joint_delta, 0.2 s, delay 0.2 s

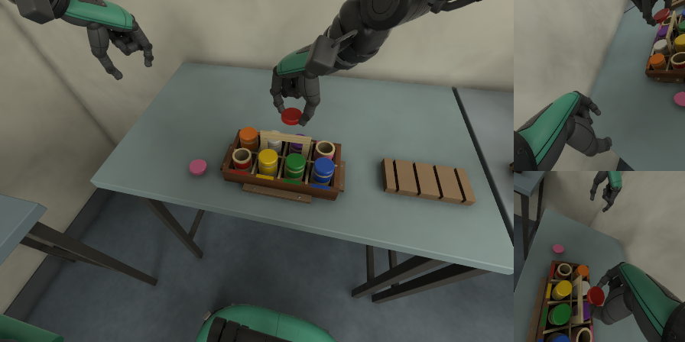R joints 147 15 -137 104 -40 21 171, 493 51 144, 0 0 -100, 50 87 0, 20, tips 15 23 125, 16 72 125, 6 45 63, -10 42 56, -22 42 51. L joints 80 85 -56 106 93 -66 -18, 520 380 188, 10 15 -98, -81 58 1, 30, tips 15 -16 125, 15 -78 126, 7 -44 74, -10 -41 66, -21 -39 60. Torso joints 193. Base. Camera 158 21 428, 55 18 -81, 24 -97 -5

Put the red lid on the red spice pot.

R554327492496648414511485t501515497i502485497m500500500r500500500l501499501 L501499501500500499501501t500501500i500500500m500500500r500500500l500500500 B500500500
